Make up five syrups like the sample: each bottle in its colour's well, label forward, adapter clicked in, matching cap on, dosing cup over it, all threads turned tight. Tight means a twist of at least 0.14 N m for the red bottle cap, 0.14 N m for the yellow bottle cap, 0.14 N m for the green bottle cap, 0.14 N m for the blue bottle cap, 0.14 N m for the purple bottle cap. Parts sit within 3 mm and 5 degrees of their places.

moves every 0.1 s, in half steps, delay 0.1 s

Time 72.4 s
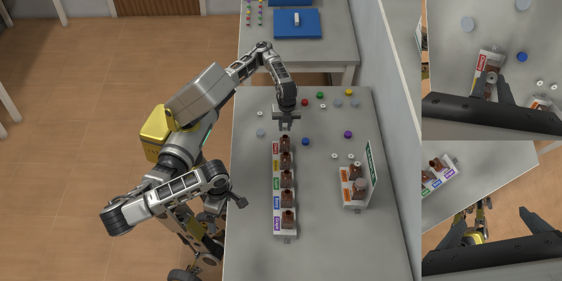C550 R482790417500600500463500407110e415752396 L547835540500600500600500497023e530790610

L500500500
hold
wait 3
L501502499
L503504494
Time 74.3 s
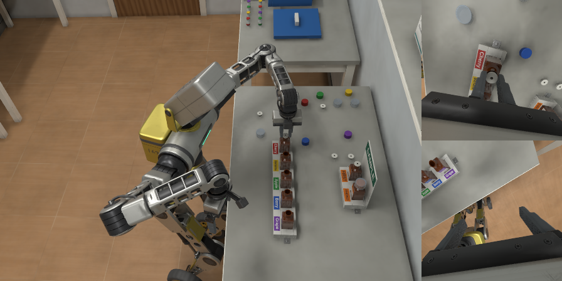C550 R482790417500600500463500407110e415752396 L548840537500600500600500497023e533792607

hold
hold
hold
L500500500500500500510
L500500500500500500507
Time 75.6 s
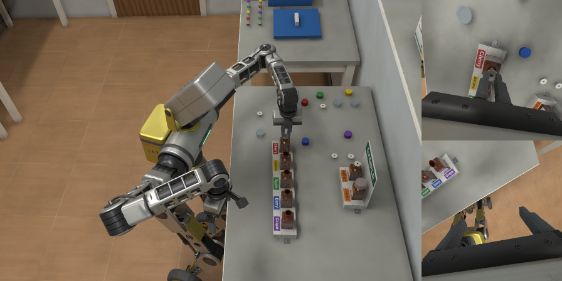C550 R482790417500600500463500407110e416752396 L548839537500600500600500497013e533792607

L499504499
L499510499
L500514500
L500516503
L500520503
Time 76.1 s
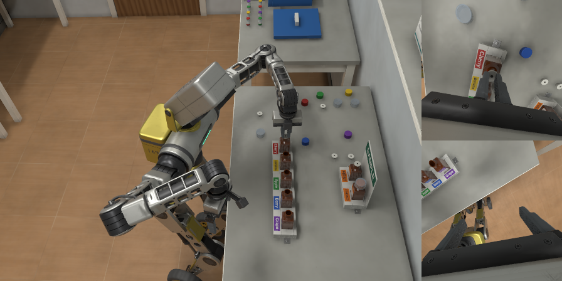C550 R482790417500600500463500407110e416752396 L548840537500600500600500497013e533792607

L500528503
L500530503
hold
hold
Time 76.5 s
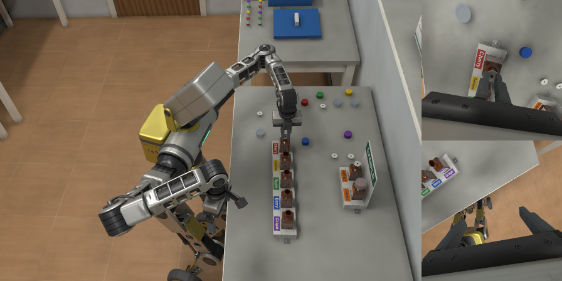C550 R482790417500600500463500407110e415752396 L548841537501600499600499497013e533792607

L504506507
L513486518
L539486546
L560498576500500500531
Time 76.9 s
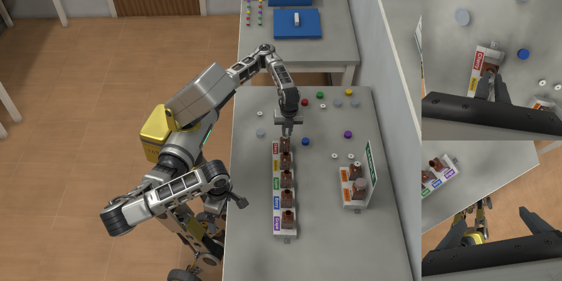C550 R483790417500600500463500407110e416752396 L552839541500600500600500497013e530792610

L572514590
L574524593
L573530591
L573532591
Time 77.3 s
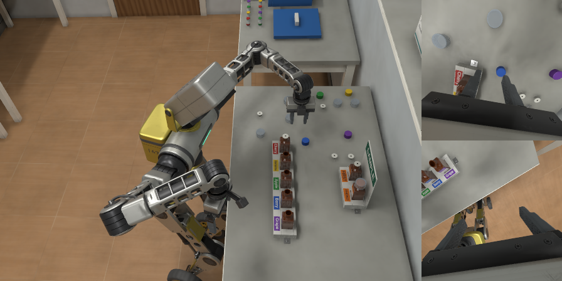C550 R482790417500600500463500407110e415752396 L565842558499600500600501497044e524793616

L573532588
L573532591
L573530591e504500499
L573530588e513498493
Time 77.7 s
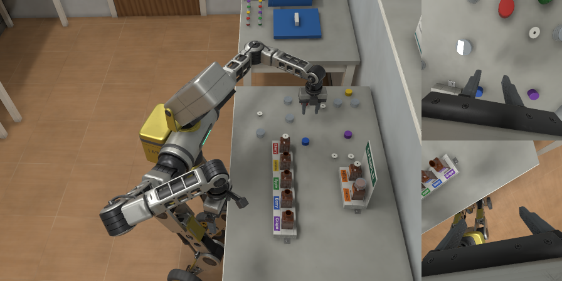C550 R482790417500600500463500407110e415752396 L583850580499600500600501497044e521795617

L573530586
L570530583
L556524566
L541516546
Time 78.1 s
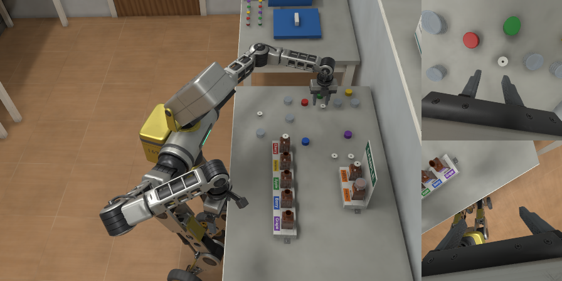C550 R482790418500600500463500407110e415752396 L597856598499600500600501497044e527796613

L523508522
hold
hold
hold
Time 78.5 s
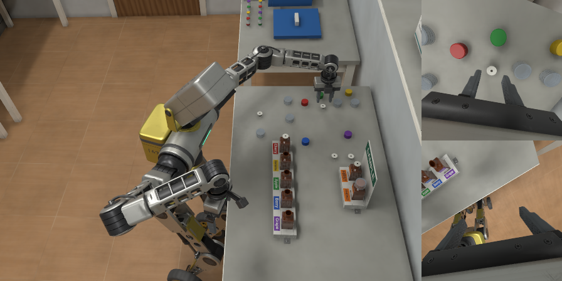C550 R482790417500600500463500407110e415752396 L600857601499600500600501497044e529796611

L500500500
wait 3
L500518500
L500536500
L500542500
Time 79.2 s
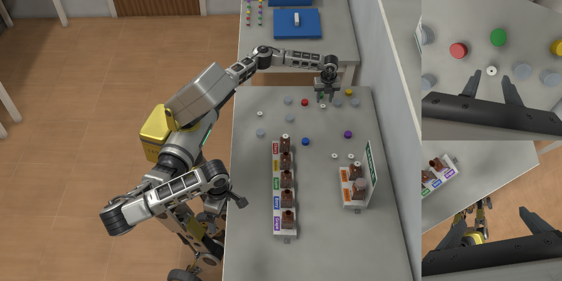C550 R482790417500600500463500407110e415752396 L600860601500600500600500497044e529798611

L500536500
L499522499
hold
hold
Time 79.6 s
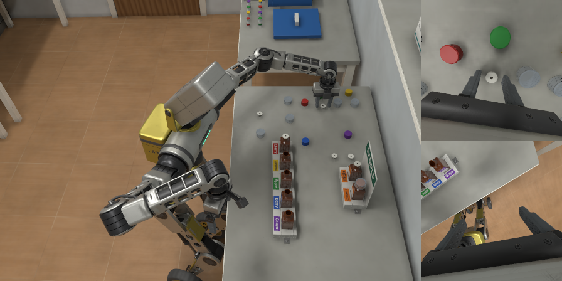C550 R482790417500600500463500407110e416752396 L600866601499600500600501497044e529799610

L500500500501500499460
L501500501501500499460
L501500501500500500471
hold
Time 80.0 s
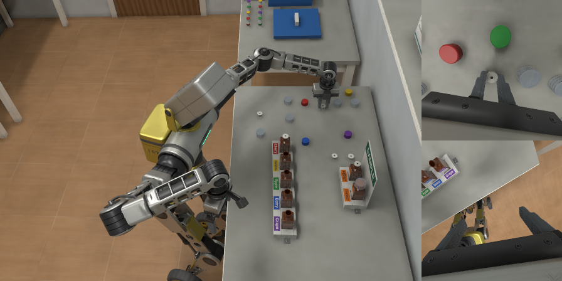C550 R482790417500600500463500407110e415752396 L600866601500600501600500497023e529799610

hold
hold
L496472493
L488446480
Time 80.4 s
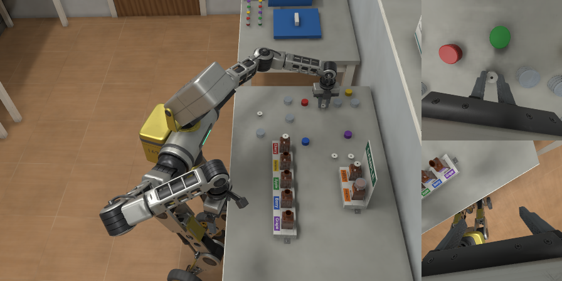C550 R482790417500600500463500407110e415752396 L600866601500600500600500497023e529799610

L468434452
L448440421
L437450404
L434460399
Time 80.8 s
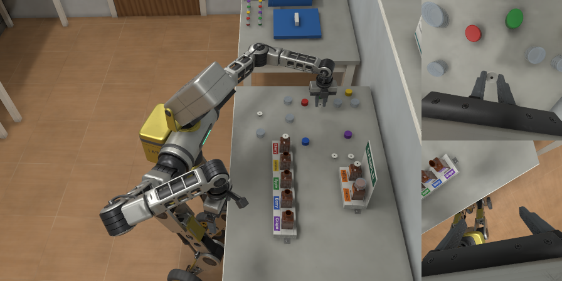C550 R482790417500600500463500407110e416752396 L590851586501600501600499497023e524795615

L431468396
Re500500500 L431472396e504490496
L432472395e514490489
L431472393e522490480
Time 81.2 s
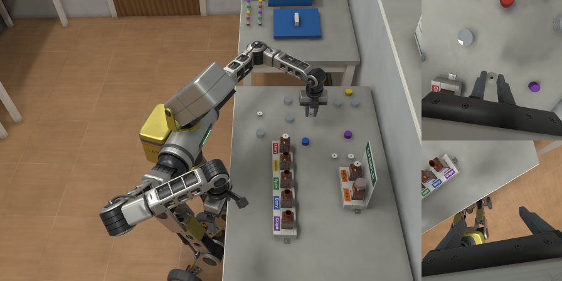C550 R482790417500600500463500407110e416752396 L577845567501600501600499497023e524794616

L431472393
L432472395
L432472395
L432474395
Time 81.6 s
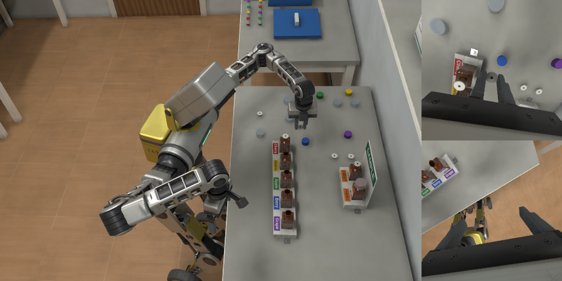C550 R482790417500600500463500407110e416752396 L563839544500600501600500497023e530792610

L432476397e549482436
L437478402
L450490423
L466504447
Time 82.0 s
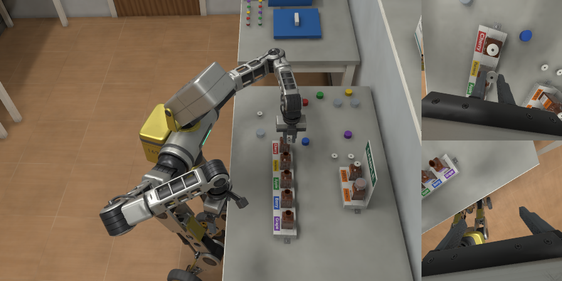C550 R482790417500600500463500407110e416752396 L548834521500600501600500497023e543788592

L483508475
hold
L500500500
hold
hold
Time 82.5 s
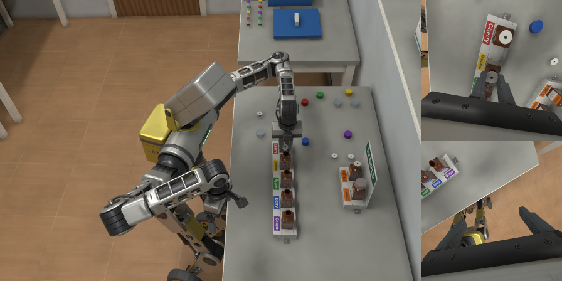C550 R482790417500600500463500407110e415752396 L545835518500600500600500497023e544789589

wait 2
L500502497
L501504493
L503506491
L503506491
L503508491
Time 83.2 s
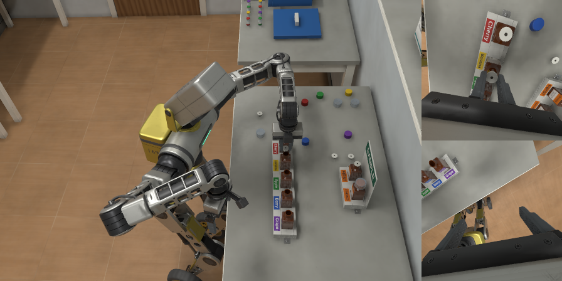C550 R482790417500600500463500407110e415752396 L546836516500600500600500497023e545789588

L503508491
L503508491
L503508494
L500510497
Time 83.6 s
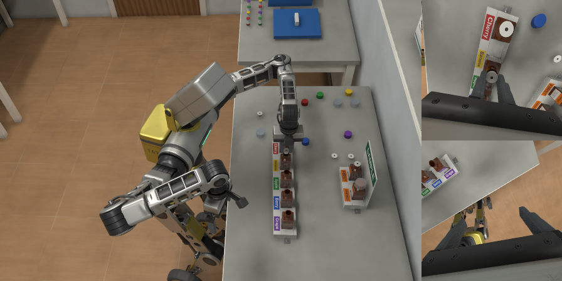C550 R482790417500600500463500407110e415752396 L546838514500600500600500497023e546790586

L499510499
L500512500
L500512500
L500508500
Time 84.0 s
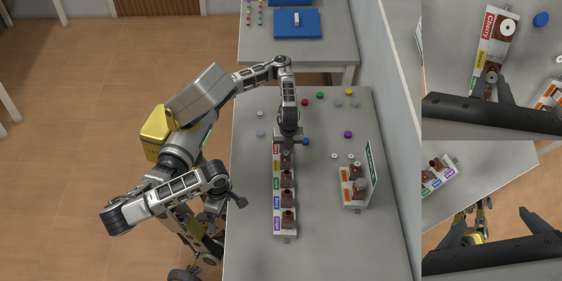C550 R482790417500600500463500407110e415752396 L546840514500600500600500497023e546791586

L500504500
hold
hold
hold
L500500500500500500510
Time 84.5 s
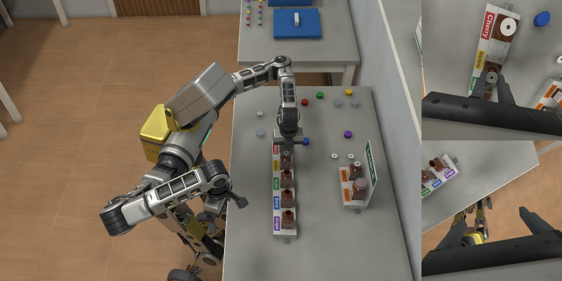C550 R482790417500600500463500407110e415752396 L546841514500600500600500497023e546791586

L500500500500500500507
hold
hold
L500496500
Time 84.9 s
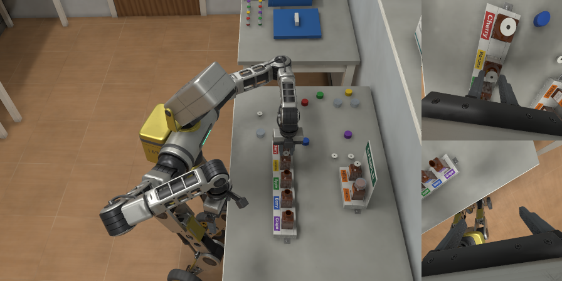C550 R482790417500600500463500407110e415752396 L546841514500600500600500497030e546791586

L499488501
L499486501499500499483
hold
hold
